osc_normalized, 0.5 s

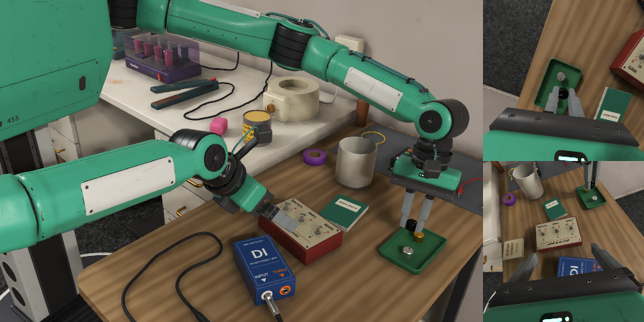R 561 136 127, 22 63 -75, 94 -33 1, 110. L 765 332 66, 1 -21 -98, -100 -7 1, 19. Base. Camera 909 -406 608, -52 68 -51, 80 60 0

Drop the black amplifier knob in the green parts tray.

[-0.002, -0.003, 0.001, 0.000, 0.000, 0.000, -1.00, 0.030, 0.015, -0.069, -0.007, 0.007, -0.029, 0.99, 0.000, 0.000, 0.000]
